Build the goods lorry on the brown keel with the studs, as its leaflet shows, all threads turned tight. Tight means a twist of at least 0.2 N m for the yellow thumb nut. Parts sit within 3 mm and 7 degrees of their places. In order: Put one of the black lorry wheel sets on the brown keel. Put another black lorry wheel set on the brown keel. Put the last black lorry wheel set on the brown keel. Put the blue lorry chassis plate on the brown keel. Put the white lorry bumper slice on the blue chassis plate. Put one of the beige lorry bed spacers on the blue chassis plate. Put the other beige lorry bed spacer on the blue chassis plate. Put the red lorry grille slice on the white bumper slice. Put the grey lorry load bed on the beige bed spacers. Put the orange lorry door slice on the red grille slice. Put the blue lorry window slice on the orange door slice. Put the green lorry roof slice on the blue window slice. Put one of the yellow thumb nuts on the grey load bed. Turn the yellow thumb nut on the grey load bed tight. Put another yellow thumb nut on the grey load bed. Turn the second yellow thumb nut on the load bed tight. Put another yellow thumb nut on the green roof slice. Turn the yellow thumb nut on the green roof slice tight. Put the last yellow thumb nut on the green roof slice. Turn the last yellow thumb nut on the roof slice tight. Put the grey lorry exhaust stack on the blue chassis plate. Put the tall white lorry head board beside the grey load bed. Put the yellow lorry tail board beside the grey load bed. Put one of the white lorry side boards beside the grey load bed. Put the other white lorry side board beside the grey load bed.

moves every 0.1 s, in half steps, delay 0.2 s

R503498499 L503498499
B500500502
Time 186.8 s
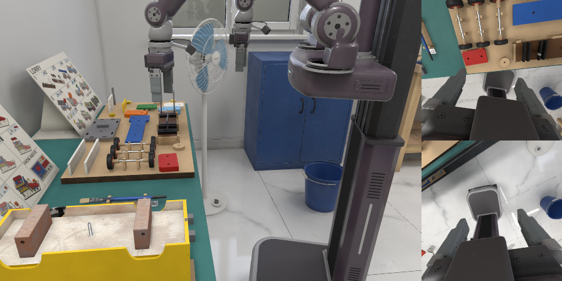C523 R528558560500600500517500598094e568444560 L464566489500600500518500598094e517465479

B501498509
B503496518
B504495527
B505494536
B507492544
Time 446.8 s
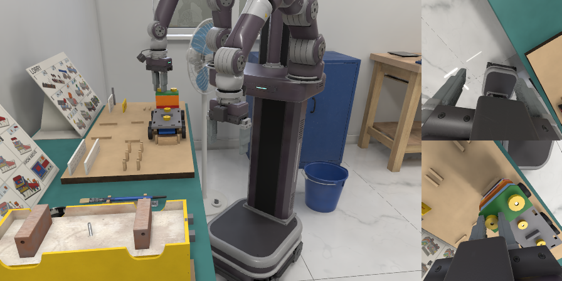C523 R448584574500600500585500447025e483468590 L513592454500600500421500561094e546491497

hold
hold
R502498501500454500510
R502498501500408500508
R503498499499392502500
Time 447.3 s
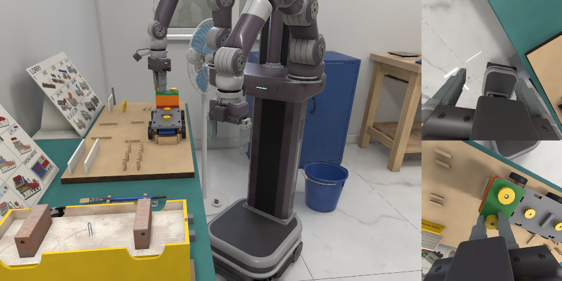C523 R448584574500600500566500425025e483468590 L513592454500600500421500561094e546491497

R502498501499390502500
R502498501500390500500
R502498501500390500500
R502498501500392500500
R501498503500392500500
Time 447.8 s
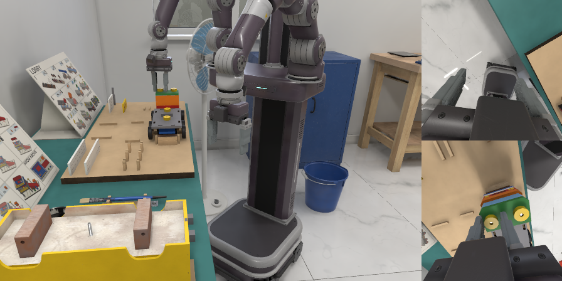C523 R449584573500600500599500510033e483468590 L513592454500600500421500561094e546491497

R501498503500390500500
R502500501502390501500
R502500501502390501500
R502498501500392500500
R502498501500392500500
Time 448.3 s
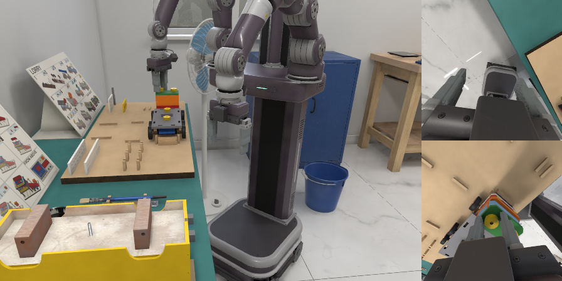C523 R448584573500600500533500594033e483468590 L513592454500600500421500561094e546491497

R502498501500392500500
R502498501500390500500
R501498503500390500500
R501498503502390501500
R502498501502390501500
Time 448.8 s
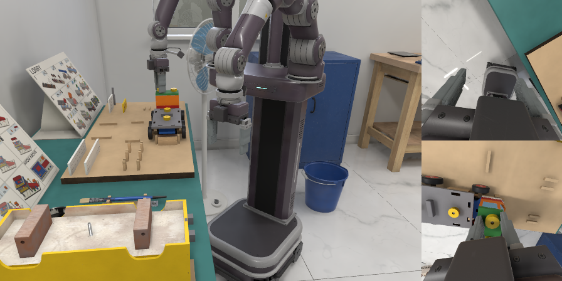C523 R449584573500600500445500584033e483468590 L513592454500600500421500561094e546491497

R502498501500392500500
R502500501500392500500
R502500501500392500500
R502498501500390500500
R502498501499390502500
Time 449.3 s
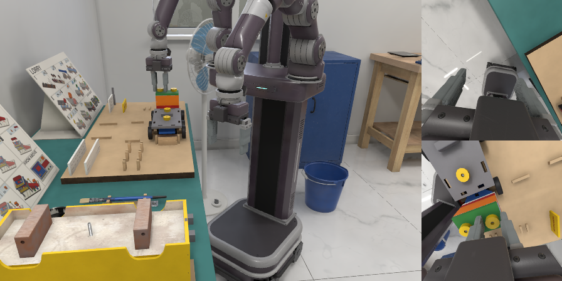C523 R448584573500600500400500496033e483468590 L513592454500600500421500561094e546491497

R501498503499392502500
R503498504502392501500
R502498501502390501500
R502498501500390500500
R502498501500406500483
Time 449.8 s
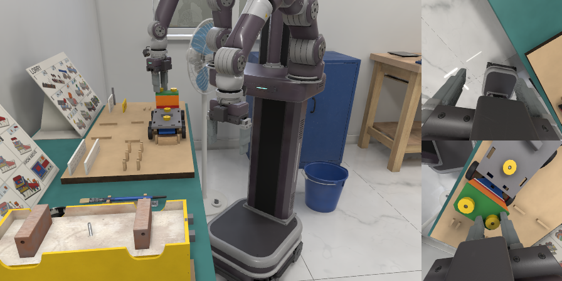C523 R449584574500600500451500413033e483468590 L513592454500600500421500561094e546491497

R502498501500482500500
R502498501497564501500
R502498501499602502500
R502498501500610500500
R502498501498610499500
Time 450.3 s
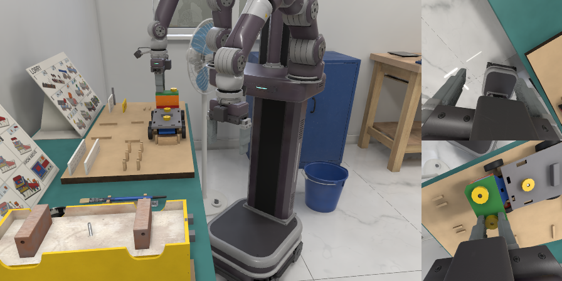C523 R448584573500600500486500401025e483468590 L513592454500600500421500561094e546491497

R502498501498610499500
R503498504498610499500
R503498504500610500500
R503498504500610500500
R503498504500608500500
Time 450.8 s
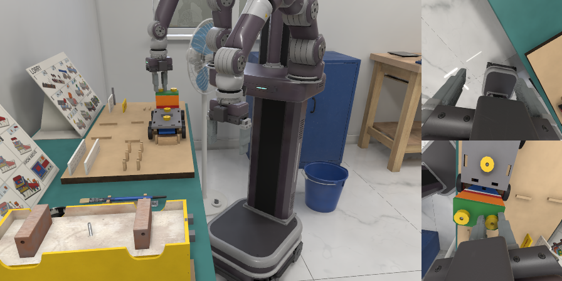C523 R448584573500600500408500461025e483468590 L513592454500600500421500561094e546491497

R504500502500608500500
R504500502500610500500
R504500502498610499500
R505500503498610499500
R505500503498608499500
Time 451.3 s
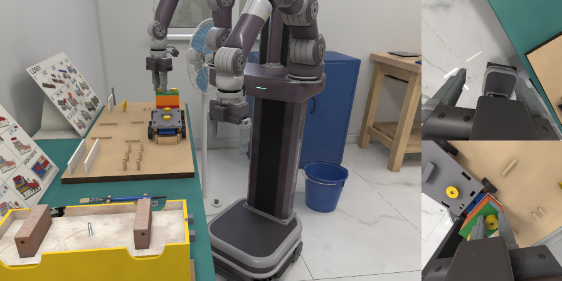C523 R448584573499600500419499558025e483468590 L513592454500600500421500561094e546491497

R505500503498608499500
R505500503498610499500
R506500501498610499500
R504500500498608499500
R504500500498608499500
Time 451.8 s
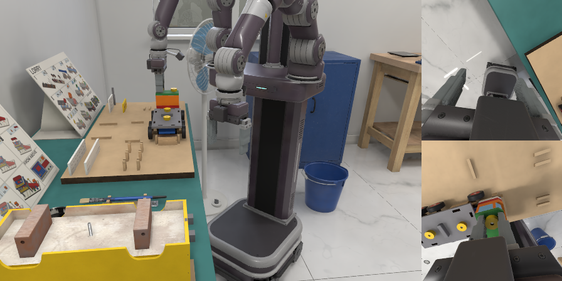C523 R448584574499600500508500600025e483468590 L513592454500600500421500561094e546491497

R504500500498610499500
R504500500498610499500
R504500500497608501500
R504498500497608501500
R504498500497610501500
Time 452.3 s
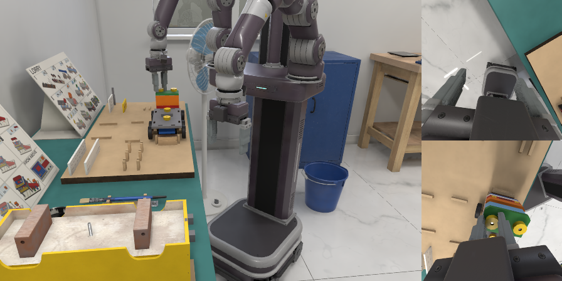C523 R448584574500600501589500545025e483468590 L513592454500600500421500561094e546491497

R503498499500610500500
R503498499500608500500
R503498499500602500500
R503498499499564502500
R503498499499524502500
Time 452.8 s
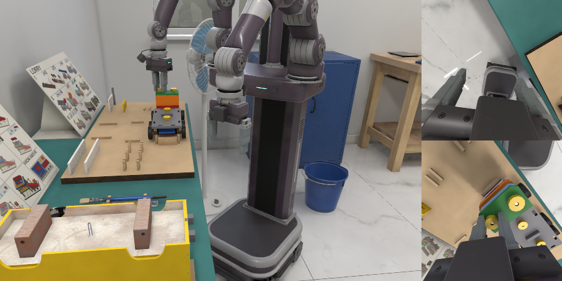C523 R448584574500600500585500447025e483468590 L513592454500600500421500561094e546491497

hold
hold
R503498499500498500500
R503498499500482500510
R503498499500440500508
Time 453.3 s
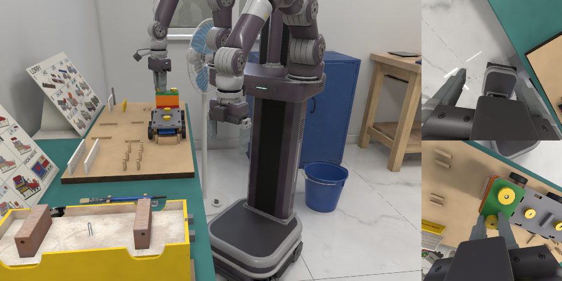C523 R448584574500600500566500425025e483468590 L513592454500600500421500561094e546491497

R503498499500404500500
R502498501500392500500
R501498503500392500500
R501500503500392500500
R502500501500392500500
